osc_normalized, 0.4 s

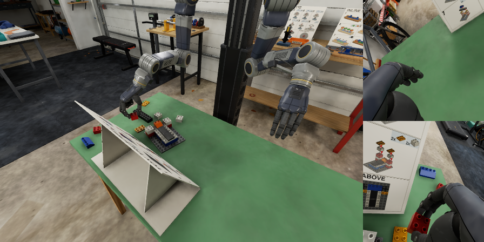R 524 -169 91, 9 14 -99, 88 -48 1, 26, tips 15 25 124, 23 66 125, 7 66 125, -10 43 56, -22 42 51. L 288 371 165, 0 0 -100, -99 -11 0, 96, tips 15 12 123, 21 -106 124, 4 -106 125, -13 -107 122, -28 -104 102. Base. Camera 855 416 563, -58 -51 -63, -65 76 -2

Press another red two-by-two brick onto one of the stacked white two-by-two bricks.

[-0.075, 0.433, -0.045, -0.009, 0.007, 0.350, 0.77, 0.000, -0.011, 0.006, 0.005, 0.007, 0.001, 0.000, 0.000, 0.000, 0.000, 0.000, 0.000, 0.000, 0.000, 0.000, 0.004, 0.003, -0.002, 0.000, 0.000, 0.000, -1.00, 0.000, 0.000, 0.000, 0.000, 0.000, 0.000, 0.000, 0.000, 0.000, 0.000, 0.000, 0.000, 0.000, 0.000, 0.000, 0.000, 0.000, 0.000]
